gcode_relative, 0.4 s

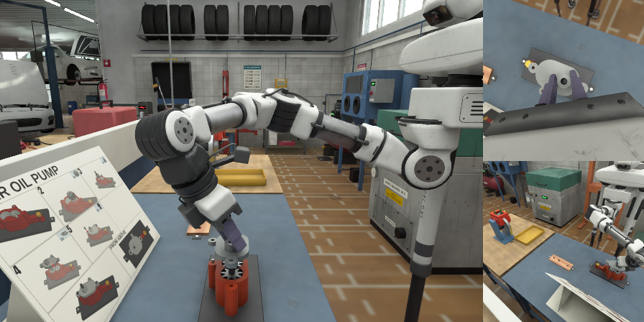R 659 251 127, -39 -31 -86, -62 78 0, 25. Base. Camera 605 741 383, 8 -97 -23, -100 -8 0

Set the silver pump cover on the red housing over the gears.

G91 G1 X0.0 Y0.4 Z-19.1 A0.0 B0.0 C0.0 S17.4
